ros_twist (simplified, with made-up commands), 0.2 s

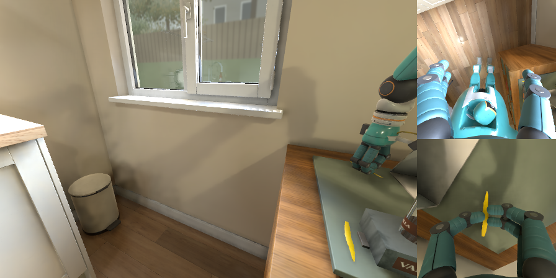R 134 -695 29, 0 -3 -100, 46 89 -3, 2, tips 0 -11 129, 12 9 130, -12 8 130. L 439 -22 429, 1 0 -100, 0 -100 0, 126, tips 0 75 145, 12 -74 147, -12 -74 147. Base. Head -46 21. Camera 173 -67 293, 65 -67 -36, -72 -70 0

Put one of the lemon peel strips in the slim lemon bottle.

right_twist: {linear: {x: 0.020, y: 0.021, z: 0.013}, angular: {x: -0.06, y: 0.03, z: 0.09}}
right_gripper: {position: 0.000}
right_thumb: {thumb_x: 0.000, thumb_y: 0.000, thumb_z: 0.000}
right_index: {index_x: 0.000, index_y: 0.000, index_z: 0.000}
right_middle: {middle_x: 0.000, middle_y: 0.000, middle_z: 0.000}
left_twist: {linear: {x: 0.000, y: 0.000, z: 0.000}, angular: {x: 0.00, y: 0.00, z: 0.00}}
left_gripper: {position: 0.126}
left_thumb: {thumb_x: 0.000, thumb_y: 0.000, thumb_z: 0.000}
left_index: {index_x: 0.000, index_y: 0.000, index_z: 0.000}
left_middle: {middle_x: 0.000, middle_y: 0.000, middle_z: 0.000}
cmd_vel: {linear: {x: 0.000, y: 0.000}, angular: {z: 0.00}}
head: {pan: 0.00, tilt: 0.00}
